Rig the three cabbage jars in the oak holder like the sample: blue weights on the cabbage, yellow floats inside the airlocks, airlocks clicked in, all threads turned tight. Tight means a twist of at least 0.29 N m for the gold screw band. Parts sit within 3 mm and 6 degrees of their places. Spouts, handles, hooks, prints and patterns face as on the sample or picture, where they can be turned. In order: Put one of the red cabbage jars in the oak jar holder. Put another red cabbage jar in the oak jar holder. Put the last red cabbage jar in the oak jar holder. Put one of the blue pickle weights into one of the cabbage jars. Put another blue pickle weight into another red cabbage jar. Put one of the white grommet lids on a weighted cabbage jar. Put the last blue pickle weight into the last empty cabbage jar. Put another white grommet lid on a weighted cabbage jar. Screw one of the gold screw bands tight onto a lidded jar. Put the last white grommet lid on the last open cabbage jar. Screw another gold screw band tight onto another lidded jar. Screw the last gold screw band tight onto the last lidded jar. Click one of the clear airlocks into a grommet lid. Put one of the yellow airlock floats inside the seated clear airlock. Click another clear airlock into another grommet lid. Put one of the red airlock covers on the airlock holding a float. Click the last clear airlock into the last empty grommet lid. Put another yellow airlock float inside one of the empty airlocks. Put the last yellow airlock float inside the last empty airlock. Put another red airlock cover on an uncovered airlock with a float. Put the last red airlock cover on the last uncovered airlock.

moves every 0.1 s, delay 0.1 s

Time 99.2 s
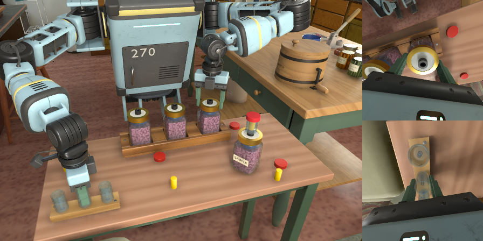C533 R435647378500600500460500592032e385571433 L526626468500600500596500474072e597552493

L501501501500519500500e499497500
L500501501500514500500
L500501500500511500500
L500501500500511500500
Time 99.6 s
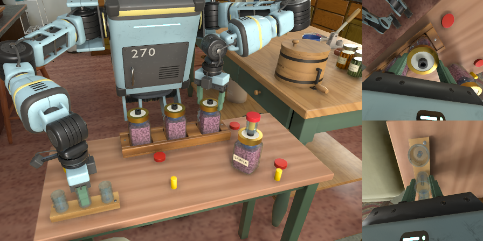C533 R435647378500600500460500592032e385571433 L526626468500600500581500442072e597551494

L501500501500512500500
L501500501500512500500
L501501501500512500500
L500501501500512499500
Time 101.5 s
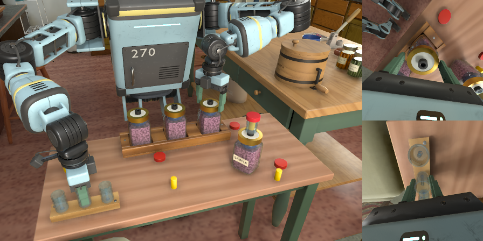C533 R435646378499600500460500592032e385571433 L526626468500600500574500433086e597552494

R501469501500497499500 L500476500500496501500
R503460504500494499500 L501475500500492500460e499483505
R507457510500490500500 L505478495501481500460
R513459517501487501500 L509482489501469500460
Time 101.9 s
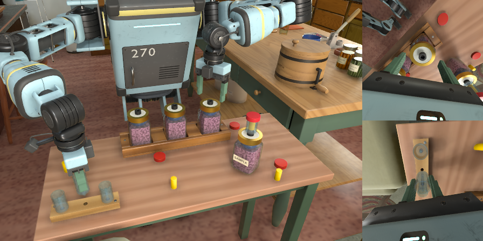C533 R436634378501600499456501590032e383566433 L527617467499600500578500438083e598547496

R519465524501486500500 L517482480501462500463
R523470529500487500500e498491501 L525478471500459500500e504490510
R524477533500488500500e500487501 L529479467500461500500e503490509
R525481535501489500500e504485500 L531481465500463500500e501493507
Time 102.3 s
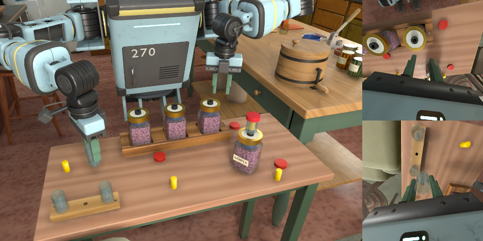C533 R443618388500600499439500579032e381559434 L534608459499600500599501487032e599543500

R527484536501489500500 L532484463500465500500e500496502
R528487537501489500500 L533487462500467500500e497496498
R528489537500490500500 L533492461500468500500e494497493
R528491538500490500500 L533496461500467499500e493500490
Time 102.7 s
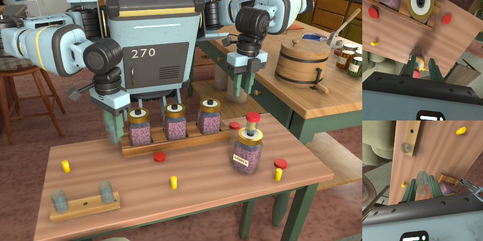C533 R456611406500600500425500566032e384554434 L549600440499600500589501546032e599540501

R529493538501490499500 L533502462500467499500e492504487
R529494538501490499500 L533510462500467500500e490506484
R529495539500490500500 L532520463500466500500e488509482
R529495538500490500500 L529526466500466500500
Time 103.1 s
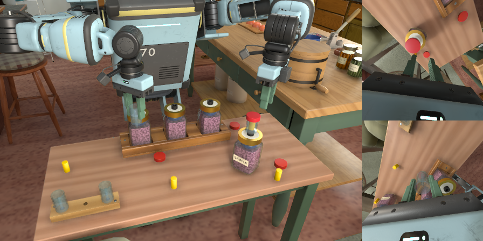C533 R469608423500600500416500554032e391551432 L564602423499600501554500584032e595542495

R529498538501490500500 L524535472500469499500
R529499539501489500500 L520543476500470499500
R528499539500488499500 L515547482499473499500
R528499539500487499500e534495499 L510550488499476499500e492524488
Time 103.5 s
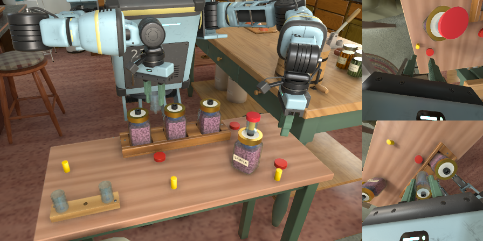C533 R482606440500600500408500539032e404549430 L574618411499600501509499600032e590550487

R528500538500485500500e537495501 L506551492500478500500e491524489
R526501534500484500500e535498502 L504548495500481500500e492524491
R519501524501484500500 L502538497499486500500
R510501514501487500500 L500526499500492500500
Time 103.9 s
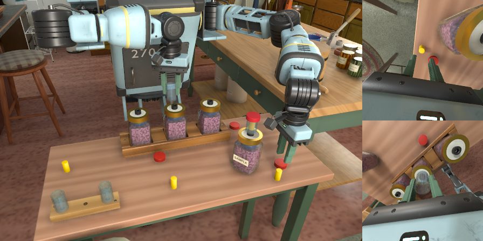C533 R493607456500600500401500517032e419548430 L576639408499600501477499597032e586561482

R503500506500493499500 L500511500500496500500
R500500501
hold
L500500500
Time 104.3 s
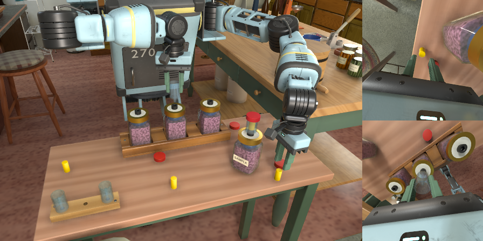C533 R495607458501600500400501507032e423548430 L576644408499600500472499596032e586565481

R500501500 L500501499
R499505502500500501500 L498505498499500499500
R499509503 L496510498
R500511502 L497513498
R500512501 L498513498500500500475
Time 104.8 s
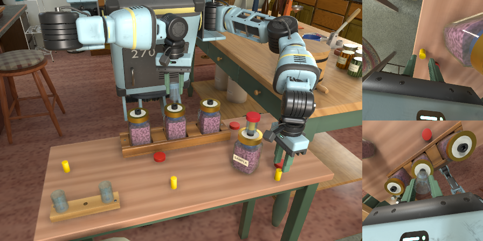C533 R494609459500600500400500507032e423549430 L576646408500600499472501596032e585566481

R500513500 L499508499
R500513500 L500502500
R500511500
R500509500
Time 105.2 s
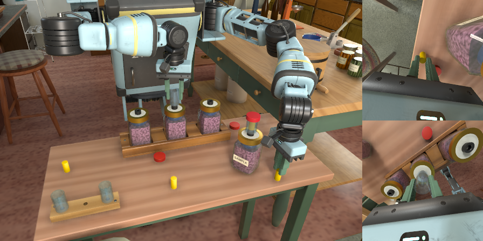C533 R494614459500600500400500508032e424552430 L575650407500600499472501596017e584568480

R500511500
R500514500
L500501499
hold
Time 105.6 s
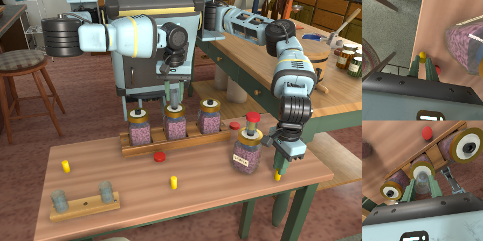C533 R494615459500600500400500508032e424553430 L575649407500600499472501596017e584568480

R500510500
R500505500
R500503500
R500501500
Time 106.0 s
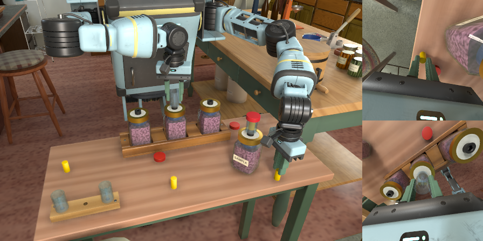C533 R494615459500600500400500507032e424553430 L575650407500600500472500596017e584568480

hold
hold
R500499500
R501498500
R501497500500500499500
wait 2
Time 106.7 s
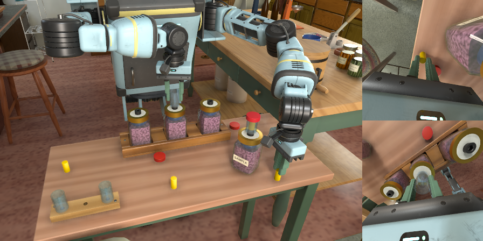C533 R495615459500600500400500507032e424553430 L575650407500600499472500596017e584568480

hold
R500500500
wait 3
R500500500500500500513
hold
hold
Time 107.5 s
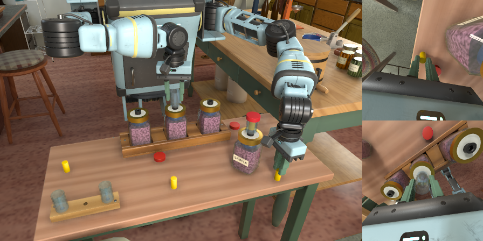C533 R495615459500600500400500507042e424553430 L575650407500600499472501596017e584568480

hold
R500497500 L500497500
R500491501 L500488500
R499482501 L500475500
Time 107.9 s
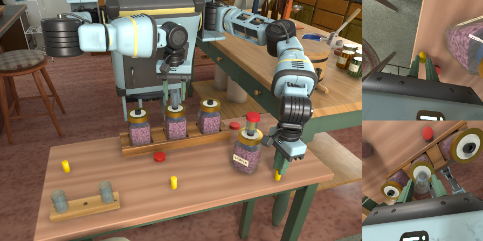C533 R495614459500600500400500507045e424553430 L575649407500600500472500596017e584568480

R499472500 L500460500
R499469497 L499449501501498500500e504472504
R495477492 L497446502501494500500e503469506
R490488484501501500500 L493447504500491500500e504470508
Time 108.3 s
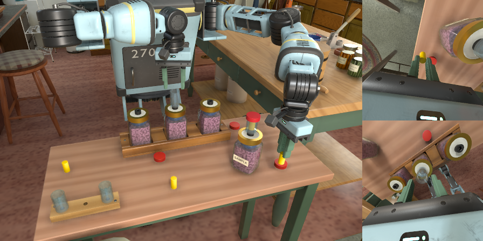C533 R494602458500600500400500507045e422547430 L575630407500600500469500595017e586559482

R484499473 L489448506500490500500e503472508
R480507466 L484449509501490501500e501472508
R478512463 L478453513501489501500e501472510
R478514463499501500500 L473457517500488500500
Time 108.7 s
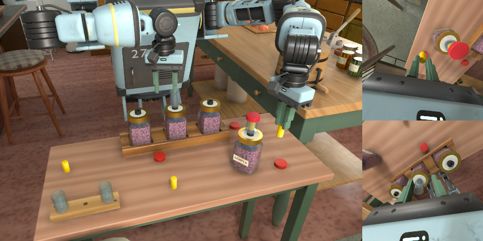C533 R488602448501600501400500508045e413548430 L570609410500600500457500590017e587546485

R478516463 L468461521500488500500
R479516464 L464468524501487501500
R479516464 L460474526501487501500e497478509
R479517464500500501500 L457481527501487501500e495478508
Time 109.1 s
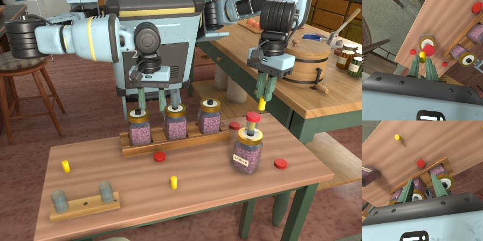C533 R477609430501600500400501509045e401554429 L555591421500600500439500579017e588535490

R479517464 L455487528500487500500
R479517465 L454492529500487500500
R479518465499501500500 L454496529501488501500
R479518464 L454500529501488501500e487485499
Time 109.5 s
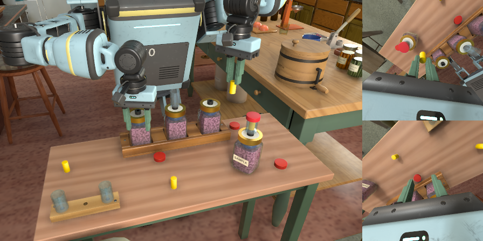C533 R469616416500600501400500509045e394558430 L538586432501600499426501567017e585527493

R479518464500501500500e492506502 L454503530500487501500e484484498
R479517465 L454506530500486501500e482486495
R479517465 L453508530500485501500e478486493
R479519466 L455511528500484500500e475487491
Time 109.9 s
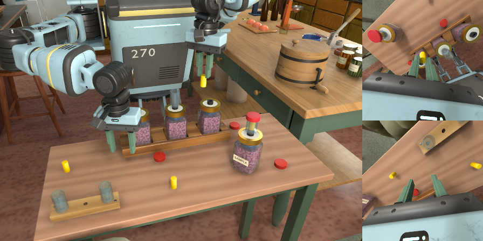C533 R459624398501600501401501510045e390562431 L515588447501600500413501549017e579520492

R479519467 L456515528501482501500e471488490
R483515471499501500500 L462515524501481501500
R488511480 L475513516500482501500
R494505487 L486508509500486501500
